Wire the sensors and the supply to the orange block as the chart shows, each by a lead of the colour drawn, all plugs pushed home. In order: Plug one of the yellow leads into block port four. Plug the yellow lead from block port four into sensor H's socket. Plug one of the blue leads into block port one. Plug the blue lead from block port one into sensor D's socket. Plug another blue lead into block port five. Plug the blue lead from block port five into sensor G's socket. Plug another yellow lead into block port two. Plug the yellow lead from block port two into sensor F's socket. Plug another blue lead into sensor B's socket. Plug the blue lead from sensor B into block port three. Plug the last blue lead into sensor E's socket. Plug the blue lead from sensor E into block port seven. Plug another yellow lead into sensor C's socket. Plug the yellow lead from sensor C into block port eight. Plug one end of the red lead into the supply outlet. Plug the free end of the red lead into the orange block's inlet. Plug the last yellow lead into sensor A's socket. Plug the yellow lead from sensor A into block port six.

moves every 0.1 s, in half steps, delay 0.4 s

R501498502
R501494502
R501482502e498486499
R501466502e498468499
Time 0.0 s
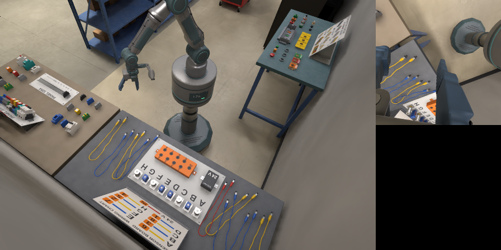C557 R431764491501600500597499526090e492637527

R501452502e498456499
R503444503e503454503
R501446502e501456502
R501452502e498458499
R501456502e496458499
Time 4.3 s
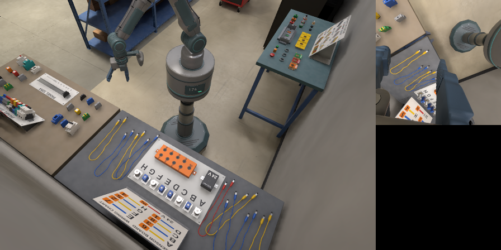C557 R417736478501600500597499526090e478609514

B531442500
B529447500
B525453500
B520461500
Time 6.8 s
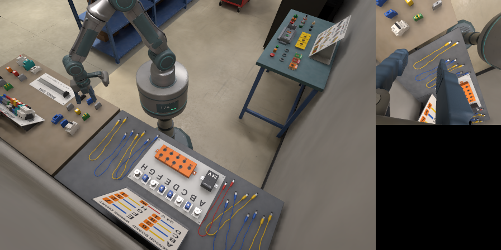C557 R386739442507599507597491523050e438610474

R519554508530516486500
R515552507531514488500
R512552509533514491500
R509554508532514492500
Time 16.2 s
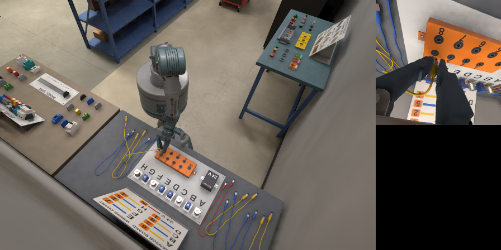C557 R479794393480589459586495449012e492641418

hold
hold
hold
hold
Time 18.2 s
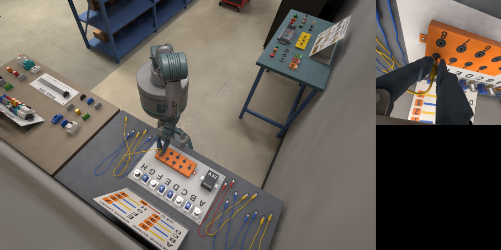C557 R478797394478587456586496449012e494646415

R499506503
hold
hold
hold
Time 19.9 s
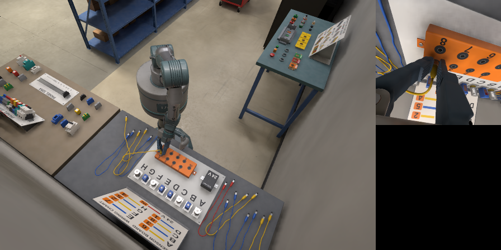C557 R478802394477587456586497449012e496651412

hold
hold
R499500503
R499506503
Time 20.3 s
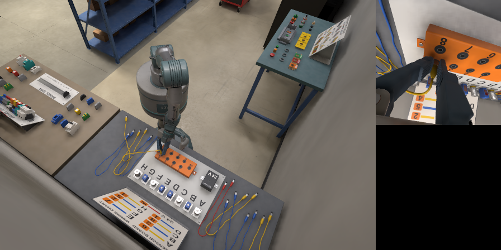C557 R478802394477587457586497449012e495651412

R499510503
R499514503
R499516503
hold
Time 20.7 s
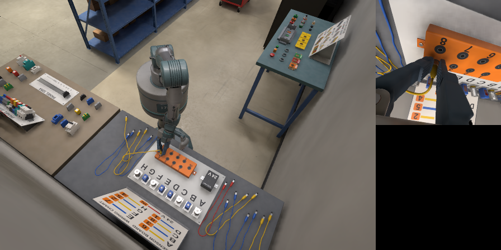C557 R478802394477587456586497449012e495651412

hold
R498510501
R498506501
R498502501
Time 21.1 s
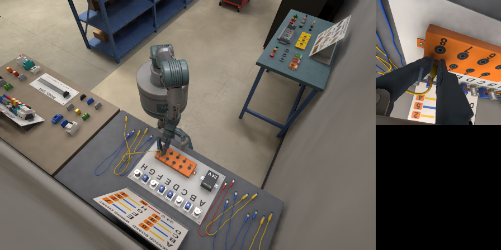C557 R478802394477586455586497449012e496652412

R499498503
hold
hold
hold
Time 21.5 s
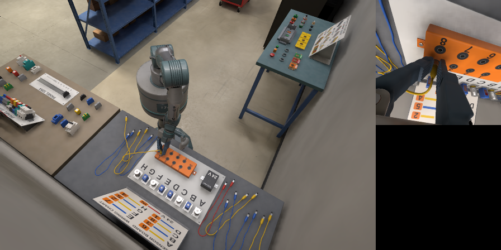C557 R478802394477587456586497449012e495651412

hold
hold
R499498503500500500510
hold
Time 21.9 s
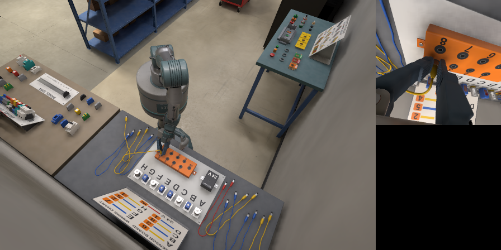C557 R478802394477587457586497449012e495651412

hold
hold
R501498502
R503496501
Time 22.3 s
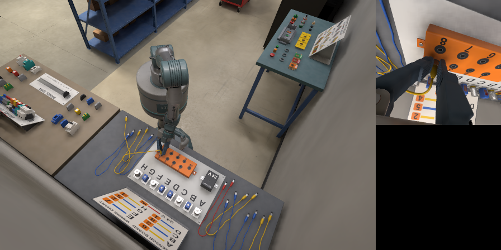C557 R478802394477587457586497449012e495651412

R509486499
R512470497495496499500
R514450489493494497500
R511430479495496491500
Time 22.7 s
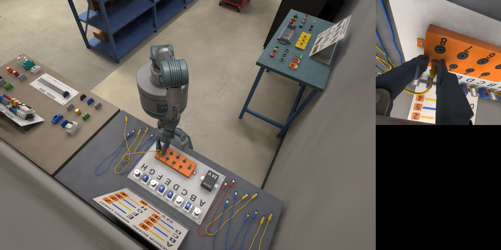C557 R478801394477587457586497449022e495651413

R499418475500498488516
R481416483508498486500
R462424499515500486500
R445436521520500486500
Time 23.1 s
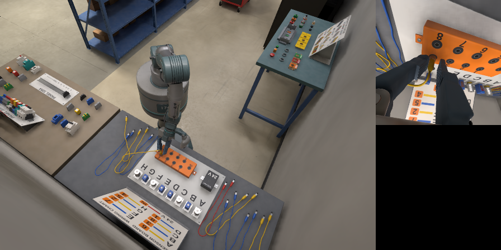C557 R481794392480586454587494451022e494642418

R434450539523502489500
R427466550526504489500
R422478557529504490500
R415488568533504489500
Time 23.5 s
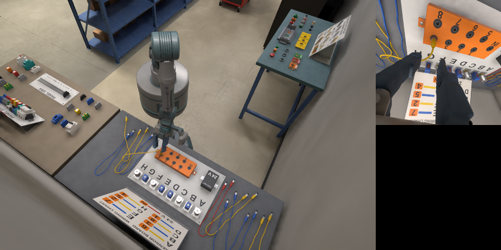C557 R476779390488591460586489451038e480624432

R418492576535504488500
R425500584534506486500
R439504580530504488500
R458502565525502491500
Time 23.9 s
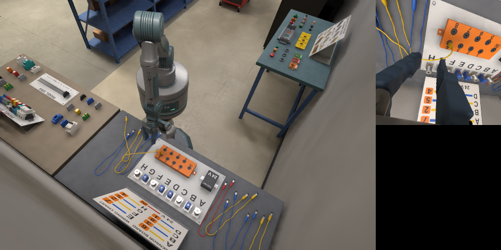C557 R461772400496597477585492447038e466617442

R477502541518502495500
R492502520
hold
R502498503
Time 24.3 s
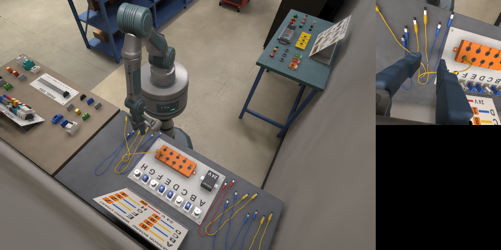C557 R447771415505600499583495444038e454617445

hold
R493498512502502499500
R478498532503506498500
R462498550511504495500
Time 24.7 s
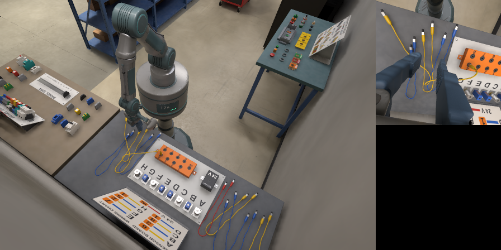C557 R445771418507600505582497443038e453617445

R454498564521494492500
R452500566530484491500
R455502568532480490500
R458506563532480491500
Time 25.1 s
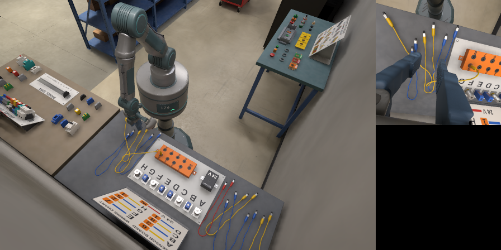C557 R442771422508599507581498441038e449617447

R459510560534478491500
R462514554533478490500
R467518549533478489500
R471522546533478490500
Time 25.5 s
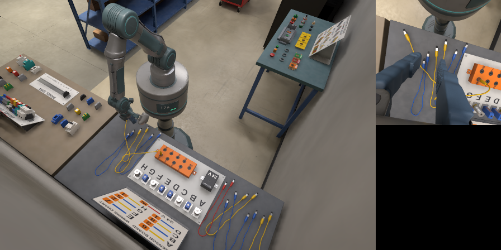C557 R432772435514595527586502450038e440622445

R474526540533476491500
R476528536531476491500
R479530534531476491500
R480530530529474492500
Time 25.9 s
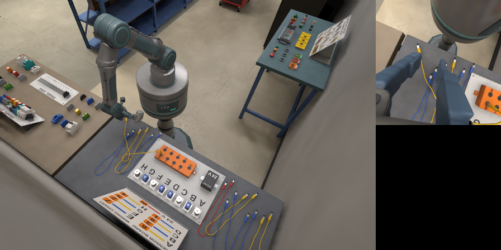C557 R425775446515586549593504464038e432631438

R482532526529474492500
R486532522529474493500
R487532520529474493500
R488532519529474493500
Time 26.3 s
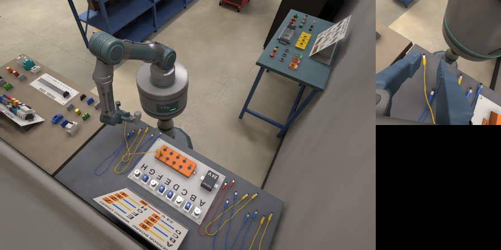C557 R420781453511571569598503481038e427645428

R489532516528474493500
R491534515524478496500
R491540515515488497500
R494536513507498498500
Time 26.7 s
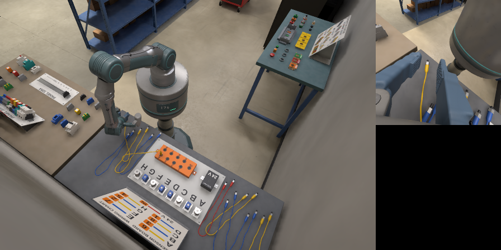C557 R416788457501555583600499500038e426662418

R496520509
hold
hold
hold
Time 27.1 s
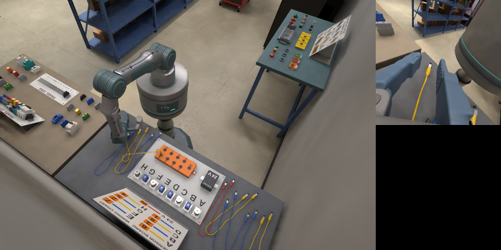C557 R414796459492542590599495511038e426676413

R499510513499500502483
R495522526
R494530534500502500500
R494530532498502499500
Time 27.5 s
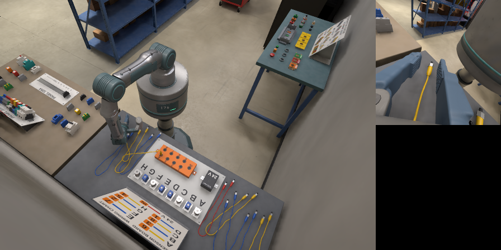C557 R414798460493542591599494510038e425677413

R496528520
R499526508
R502522501
R501516503
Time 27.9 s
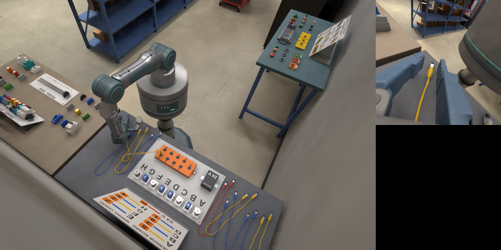C557 R413803464494542591599495509021e421682414

R499510502
R497508503
hold
hold
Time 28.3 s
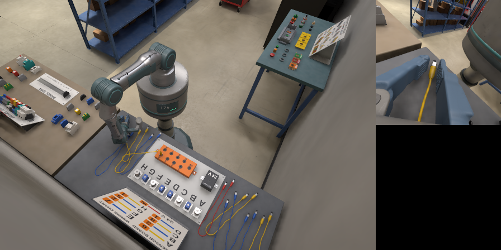C557 R412808466494542590599495509021e420686414

R501502503499500502479
hold
hold
R499502502498500499500
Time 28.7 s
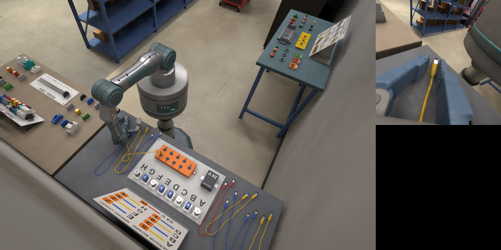C557 R412809466494542590599495509021e420687414

hold
hold
R501496503
R501486503
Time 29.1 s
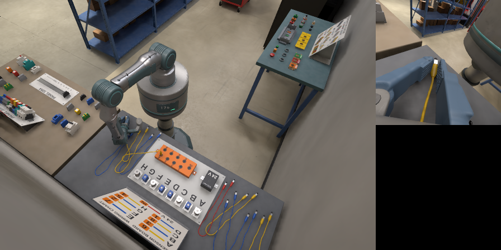C557 R412809466494542591599495509012e420687414

R501466503
R501448503
R501450503
R501472503
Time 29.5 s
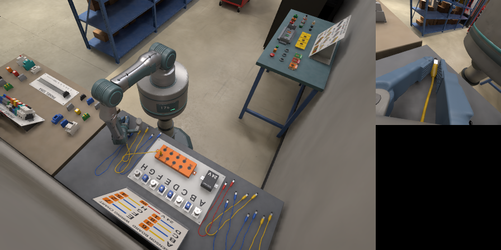C557 R412808466494543590599495509012e420686414

hold
hold
hold
hold
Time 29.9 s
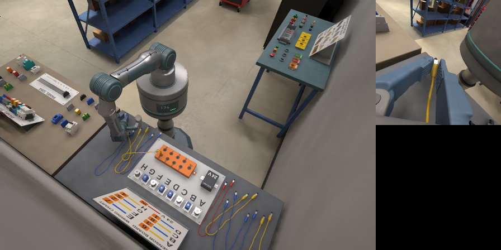C557 R412800466494543590599495509012e421678415

hold
R504476495496500500500
R507454486490500503500
R511444481481508506500
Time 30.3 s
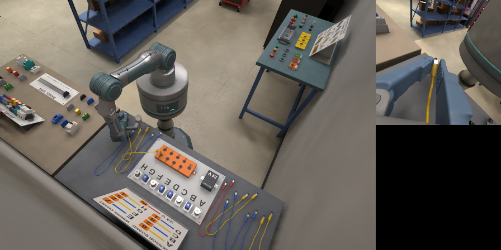C557 R412800466494543590599495509012e421678415

R512448480473516507500
R510450477468522507500
R511452475468520506500
R513452470466520507500
